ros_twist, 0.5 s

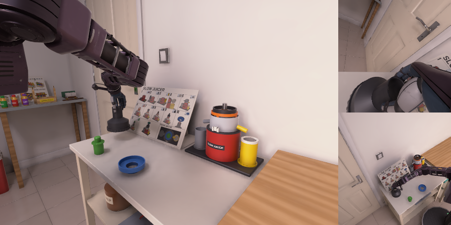R 624 31 162, 0 0 -100, 97 26 0, 44, tips 13 12 105, 17 68 105, 3 69 105, -11 62 102, -23 63 92. Base. Camera -184 -457 367, 94 24 -24, 24 -97 -2

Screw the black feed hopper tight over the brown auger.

twist: {linear: {x: -0.036, y: -0.201, z: 0.117}, angular: {x: 0.00, y: 0.00, z: 0.00}}
gripper: {position: 0.029}
thumb: {thumb_x: -0.003, thumb_y: 0.000, thumb_z: 0.000}
index: {index_x: 0.000, index_y: 0.000, index_z: 0.000}
middle: {middle_x: 0.000, middle_y: 0.000, middle_z: 0.000}
ring: {ring_x: 0.000, ring_y: 0.000, ring_z: 0.000}
little: {little_x: 0.000, little_y: 0.000, little_z: 0.000}
cmd_vel: {linear: {x: 0.000, y: 0.000}, angular: {z: 0.000}}
